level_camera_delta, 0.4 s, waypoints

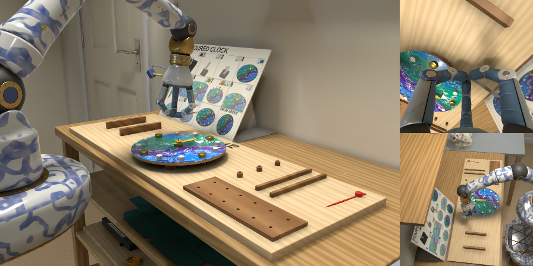R -76 273 1117, -12 99 -9, 80 15 58, 8, tips 0 -8 132, 13 8 133, -11 6 132. Base. Camera 355, 0 28 96, 100 1 0

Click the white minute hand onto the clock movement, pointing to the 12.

R496529530501500500492t500507494i487492490m515495489 B500500500
